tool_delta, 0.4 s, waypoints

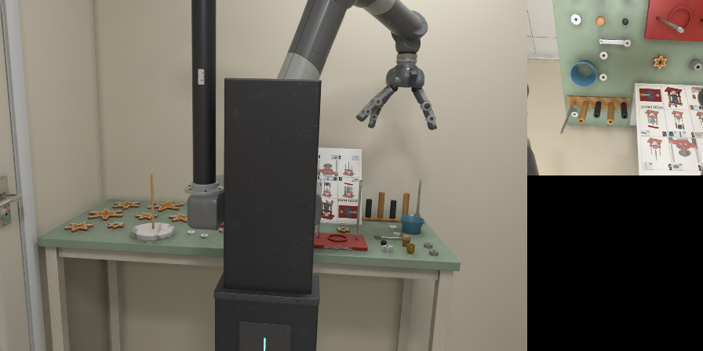R 430 95 1384, 0 100 0, -99 0 11, 152, tips 0 -93 176, 30 125 157, 0 90 178, -30 125 157. Base. Camera 491, 0 19 98, 100 -2 0

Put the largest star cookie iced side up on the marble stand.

R492508503500500500496t500508500i500500500m500492500r500500500 B500500500
